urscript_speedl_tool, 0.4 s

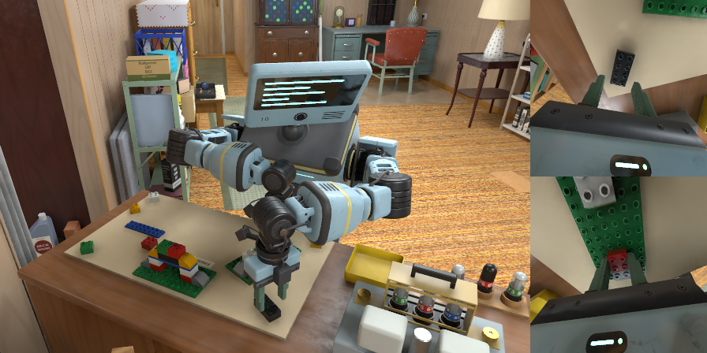R 35 646 851, -1 100 0, -70 0 72, 30. L 15 621 623, -1 100 1, 82 0 57, 48. Base. Camera 682, 0 46 89, 100 0 0

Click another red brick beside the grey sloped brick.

speedl(in_tool([-0.001, -0.003, -0.023, 0.02, 0.00, 0.00]), a=5) # right
rq_move(143) # right
speedl(in_tool([0.000, 0.000, 0.000, 0.00, 0.00, 0.00]), a=5) # left
rq_move(144) # left
set_base([0.000, 0.000, 0.000])
